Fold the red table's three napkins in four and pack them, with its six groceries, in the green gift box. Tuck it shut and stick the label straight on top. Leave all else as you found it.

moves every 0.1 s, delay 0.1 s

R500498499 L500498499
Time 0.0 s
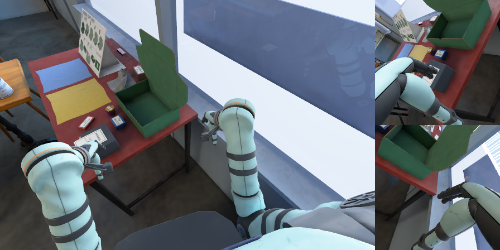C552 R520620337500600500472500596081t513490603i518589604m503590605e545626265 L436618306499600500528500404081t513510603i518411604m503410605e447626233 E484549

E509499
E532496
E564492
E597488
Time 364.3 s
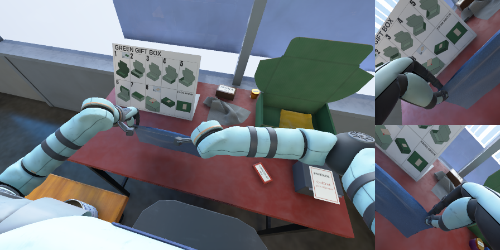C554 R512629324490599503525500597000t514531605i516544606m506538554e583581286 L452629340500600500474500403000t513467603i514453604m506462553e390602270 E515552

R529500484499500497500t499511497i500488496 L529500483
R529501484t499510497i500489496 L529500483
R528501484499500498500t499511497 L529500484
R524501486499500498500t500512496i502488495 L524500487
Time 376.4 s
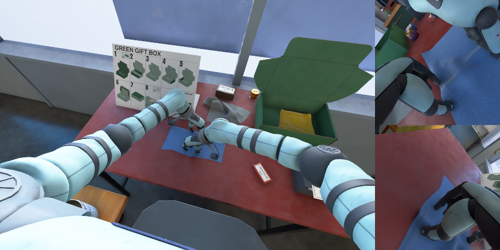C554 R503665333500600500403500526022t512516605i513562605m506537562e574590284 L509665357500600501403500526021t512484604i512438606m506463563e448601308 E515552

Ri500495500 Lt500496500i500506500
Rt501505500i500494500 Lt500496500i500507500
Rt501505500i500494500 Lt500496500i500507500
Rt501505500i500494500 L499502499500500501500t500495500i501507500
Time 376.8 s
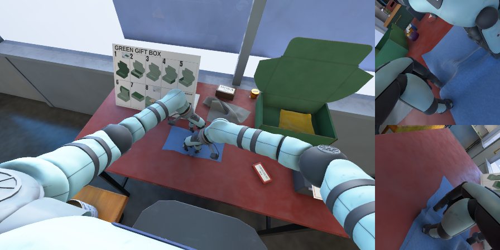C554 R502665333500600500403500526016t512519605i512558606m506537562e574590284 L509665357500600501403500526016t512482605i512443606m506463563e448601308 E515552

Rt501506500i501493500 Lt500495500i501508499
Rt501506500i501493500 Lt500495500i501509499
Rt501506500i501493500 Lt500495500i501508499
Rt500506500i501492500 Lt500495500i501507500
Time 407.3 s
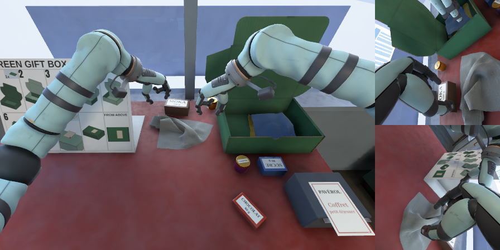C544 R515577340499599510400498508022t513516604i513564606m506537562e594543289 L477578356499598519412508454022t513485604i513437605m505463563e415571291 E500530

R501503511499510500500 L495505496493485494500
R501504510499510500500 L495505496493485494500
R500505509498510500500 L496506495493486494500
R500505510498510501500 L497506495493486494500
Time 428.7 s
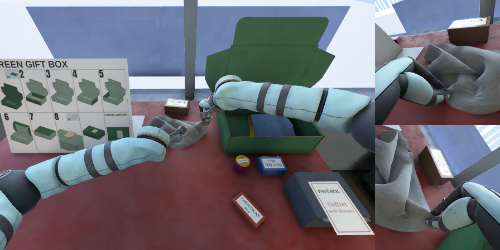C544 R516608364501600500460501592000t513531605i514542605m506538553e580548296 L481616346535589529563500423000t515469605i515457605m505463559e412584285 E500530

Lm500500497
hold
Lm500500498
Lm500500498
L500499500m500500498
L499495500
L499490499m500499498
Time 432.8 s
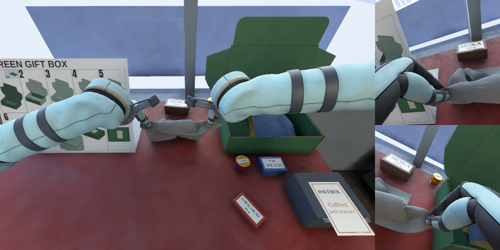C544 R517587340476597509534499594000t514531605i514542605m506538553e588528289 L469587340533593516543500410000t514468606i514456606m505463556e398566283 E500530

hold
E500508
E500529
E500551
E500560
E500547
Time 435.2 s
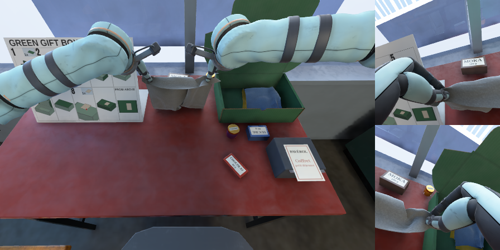C554 R517584355476597510534499594000t514531605i514542605m506538553e587529298 L469584355533593517543501410000t514468606i514456606m505463556e400560293 E500545

R500480499e497485496 L501480499e504481495
R500479499e497485496 L500479500e504480495
R501479499e497485496 L500479499e503481495
R501480499e497486496 L501480499e504482496
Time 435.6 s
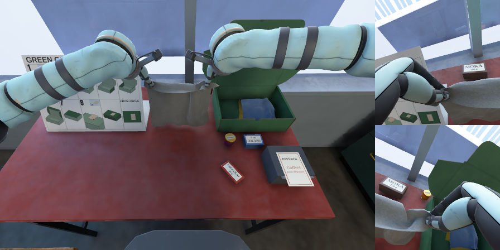C551 R517586361476597510534499594000t514531605i514542605m506538553e586534302 L469585361533593517543501410000t514468606i514456606m505463556e401563296 E500545

R500480499e497487497 L501480499e504482496
R500480499e497487497 L500480499e503481496
R500480499e497487497 L500481499e503482496
R501482499e497487497 L500481499e504484496
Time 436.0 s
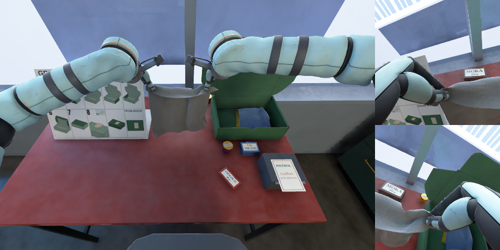C549 R517587365476597510534499594000t514531605i514542605m506538553e586537304 L469587365533593517543501410000t514468606i514456606m505463556e402564298 E500545

R501481499e497487497 L500480499e504483496
R500483499500500500500e497489498 L500483499500500500500e504484496
R500489499e497494499 L500489499e504489497
R500495500e498501500
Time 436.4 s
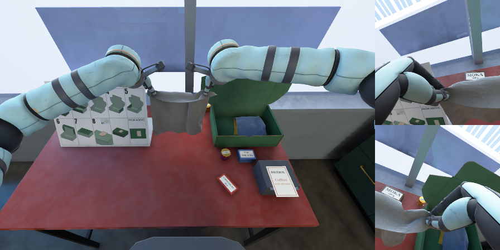C548 R517590369476597510534499594000t514531605i514542605m506538553e585541306 L469590369533593517543501410000t514468606i514456606m505463556e403566300 E500545

Re499506501
L500498500
L500497500500500500500
R501496498500500500500
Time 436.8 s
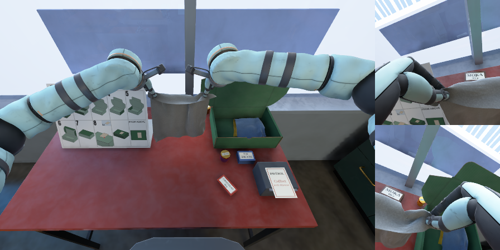C548 R517591370476597509534499594000t514531605i514542605m506538553e585543307 L469591369533593517543501410000t514468606i514456606m505463556e404567300 E500545

hold
hold
L501497498
hold
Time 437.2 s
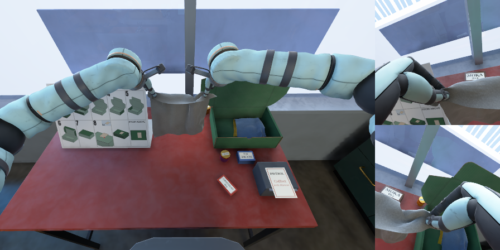C548 R517591369476597509534499594000t514531605i514542605m506538553e585542306 L469591369533593517543501410000t514468606i514456606m505463556e403566300 E500545

hold
L500498499
hold
hold
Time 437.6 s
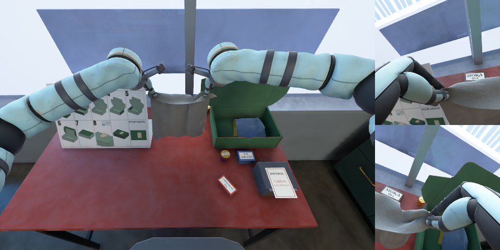C548 R517591369476597509534499594000t514531605i514542605m506538553e585542306 L469591369533593517543501410000t514468606i514456606m505463556e404566300 E500545

hold
hold
R500498499
hold
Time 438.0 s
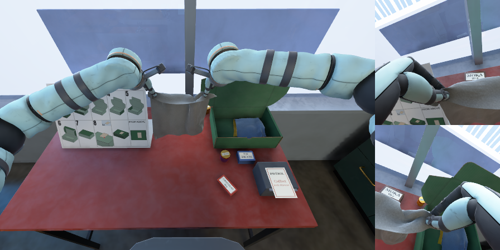C548 R517591369476597509534499594000t514531605i514542605m506538553e585542306 L469591369533593517543501410000t514468606i514456606m505463556e404566300 E500545

hold
hold
hold
hold
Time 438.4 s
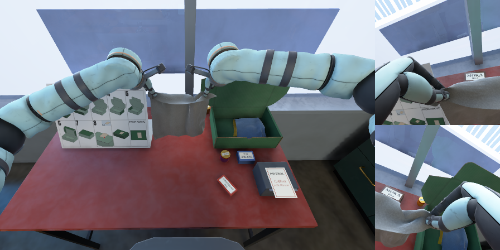C548 R517591369476597509534499594000t514531605i514542605m506538553e585542306 L469591369533593517543501410000t514468606i514456606m505463556e404566300 E500545

hold
hold
hold
hold
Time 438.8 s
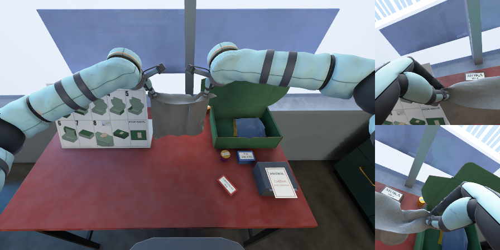C548 R517591370476597509534499594000t514531605i514542605m506538553e585542306 L469591369533593517543501410000t514468606i514456606m505463556e404566300 E500545

hold
hold
hold
hold
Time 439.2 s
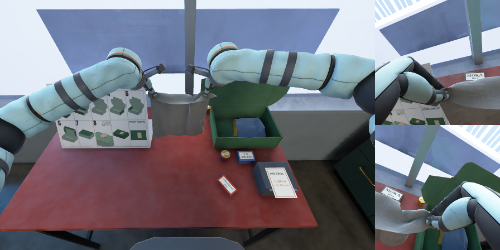C548 R517591369476597509534499594000t514531605i514542605m506538553e585542306 L469591369533593517543501410000t514468606i514456606m505463556e404566300 E500545

hold
R501499498500501500500
R501499498500503500500 L500499499500499500500
R502500499500504501500 L499500498
R503500499500505501500 L499501498500499500500
R503500498500506501500 L499501498500498500500
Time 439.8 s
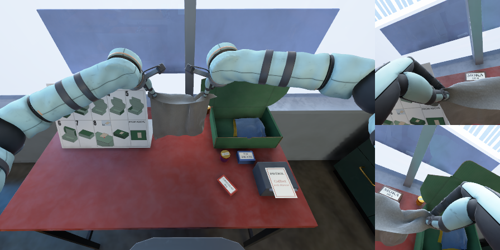C548 R517591369476596510537500593000t514531605i514542605m506538553e585542307 L469591369533593517544501410000t514468606i514456606m505463556e403566300 E500545

R503501498501506501500 L499500498
R503501498501505501500 L499500499500499500500
R503500498500505501500 L499500499500498500500
R502500499500505501500 L499500498
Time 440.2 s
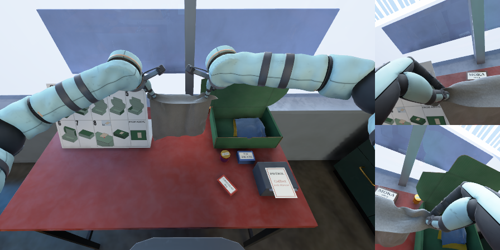C548 R518592369475596513545500589000t514531605i514542605m506538553e585542307 L468592369533593517546500411000t514468606i514456606m505463556e403567300 E500545

R502499499500504501500
L500499499
hold
hold
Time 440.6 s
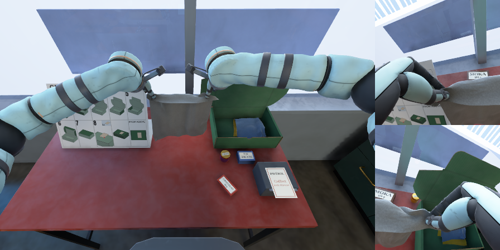C548 R519593369475596514550501587000t514531605i514542605m506538553e584542307 L468593369533593518547500412000t514468606i514456606m505463556e403567300 E500545

hold
hold
hold
hold
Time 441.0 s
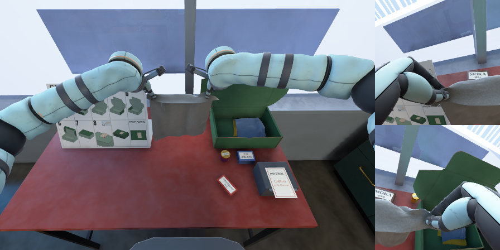C548 R519593369475596514550501587000t514531605i514542605m506538553e584542307 L468593369533593518547500412000t514468606i514456606m505463556e403567300 E500545

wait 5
R500503503 L500503502
R500509507 L500508506
R499514509 L500513510
R499517509 L500517511
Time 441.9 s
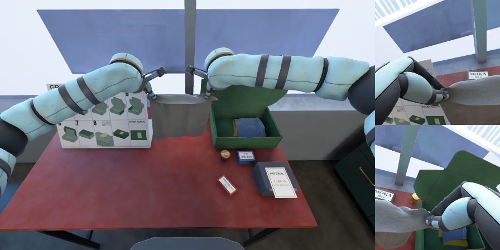C548 R519595371475596514550501587000t514531605i514542605m506538553e583544307 L468595371533593518547500412000t514468606i514456606m505463556e404568300 E500545

R500518506 L500519506
R501518501 L500518501
R501516499 L501515499
R500513497 L501513497
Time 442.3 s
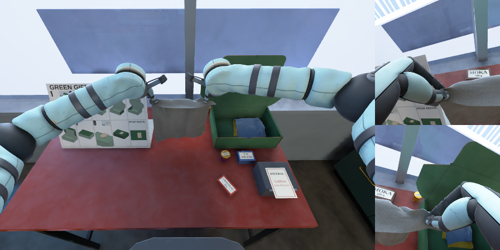C548 R519603374475596514550501587000t514531605i514542605m506538553e581549308 L468603374533593518547500412000t514468606i514456606m505463556e406573299 E500545

R499508493 L500508493500499499500
R499504489 L499504489
R499502482 L498502482500500500500
R499501477 L498501477
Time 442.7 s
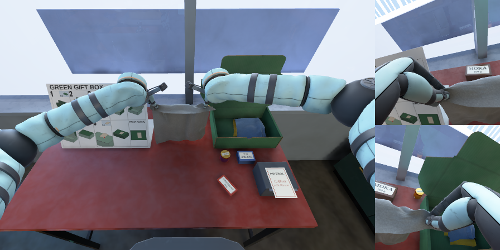C548 R518608372475596514550501587000t514531605i514542605m506538553e582552308 L468608372533593518548500412000t514468606i514456606m505463556e405576298 E500545

R499501476 L498501476
R499503477 L499502477t499492497i501507497
R498506478e502500499 L499507478i501506498
R498509479e502502499 L498510479
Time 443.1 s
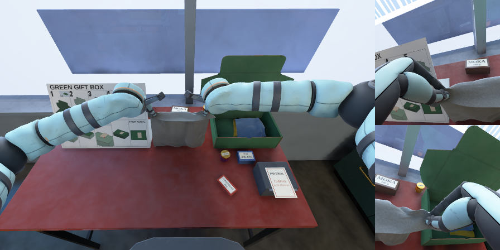C548 R518609362475596514550500587000t514531605i514542605m506538553e585552307 L467609362533592518548500412000t514468605i514456606m505463556e400577294 E500545

R498512480e502505499 L498512480t499493498
R498514480 L498514480i501507498
R498514480 L499514480
R499515479499500500500 L499514480499500500500
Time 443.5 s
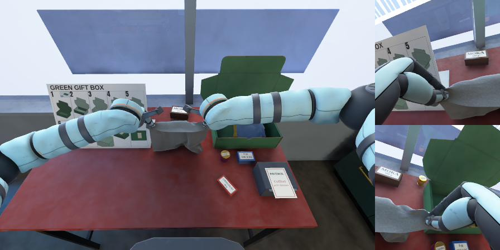C548 R517615354475596514550500587000t514531605i514542605m506538553e586554307 L466615354533593518547500412000t514468605i514456606m505463557e397581290 E500545

R500515480498500500500 L499515480498500500500
R500516481498500500500 L500516481498500500500
R499517481498500500500 L500517481498500500500
R500517480498500500500 L500517481498500500500e497507493
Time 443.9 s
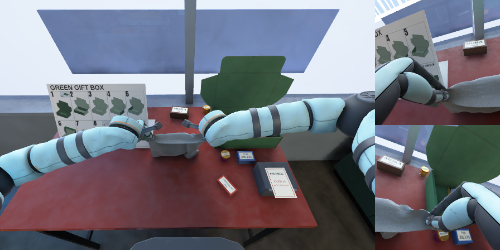C548 R516623345474596512550502587000t514531605i514542605m506538553e586558306 L465623345533593516547498412000t514468605i514456606m505463557e394586286 E500545

R500517480498500500500 L500517480498500500500
R500517481498500500500 L500517481498500500500
R500517481498500500500 L500516481498500501500
R500517481498500500500e500517496 L500517481498500501500
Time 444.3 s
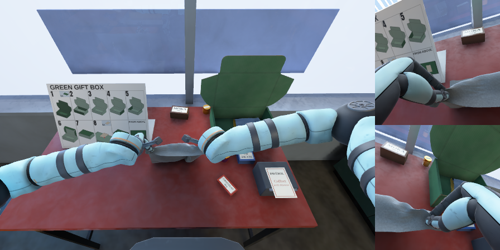C548 R516631337475596509550505587000t514531605i514542605m506538553e586564306 L465631337534593513547496412000t514468605i514456606m505463557e393589281 E500545

R500517481498500500500e502524493 L500517480497500500500
R500517480498500500500e503528490 L500516481
R500517480498500500500e503529489 L500517481498500500500
R500517481498500500500e503529487 L501517481497500500500
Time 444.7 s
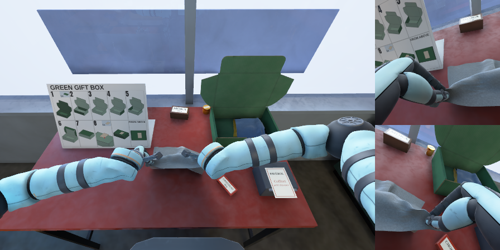C548 R516638330475596507550507587000t514531605i514542605m506538553e586574303 L465638330533594511548493412000t514468605i514456606m505463557e392593277 E500545

R500517481498500500500e503529486 L501517481497500500500
R501516481498500500500e503528485 L500516481498500500500
R501515482498500500500e503527483 L500515482498500500500
R500515482498500500500e502526482 L501515482498500500500
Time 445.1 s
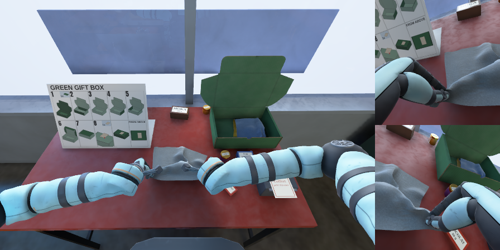C548 R516647321475597503550510586000t514531605i514542605m506538553e588586297 L465647321533594507548490413000t514468605i514456606m505463557e392597272 E500545

R500515482498500500500e502525482 L501515483498500500500
R501515483498500500500e502525481 L500515483498500500500
R501514484e502523480 L500514483498500500500
R500513484499500500500e501521479 L500513484498500500500
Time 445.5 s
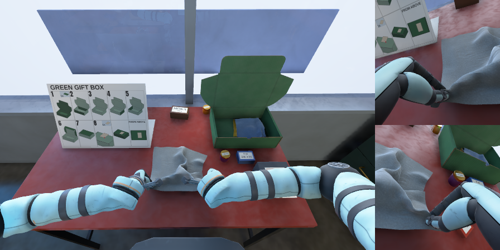C548 R516654313475597500550513586000t514531605i514542605m506538553e589597289 L465654313533594504548487413000t514468605i514456606m505463557e392601268 E500545

R500512483498500500500e501520479 L500511484498500500500
R501510484498500500500e501519479 L501509485498500500500
R501507485498500500500e501517479 L501507485498500500500
R500505486498500500500e500515480 L500505486498500500500
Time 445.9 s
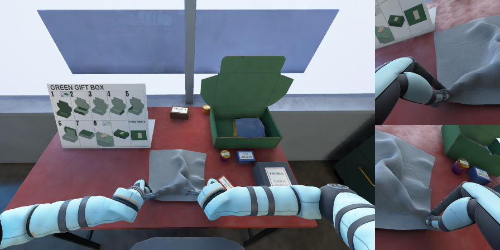C548 R516660307475597497550515585000t514531605i514542605m506538553e589607280 L465660307533594501548484413000t514468605i514456606m505463557e392603265 E500545

R500504489498500500500e499512484 L500504489498500500500
R500502492e500509488 L500502492498500500500
R500500495499500500500e500504494
Re500501498
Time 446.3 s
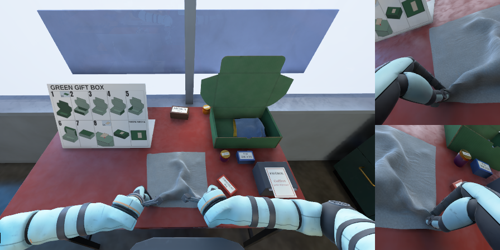C548 R516662302475597494550518585000t514531605i514542605m506538553e589612272 L465662302533594498548481414000t514468605i514456606m505463557e391604263 E500545

L501499499
hold
hold
hold
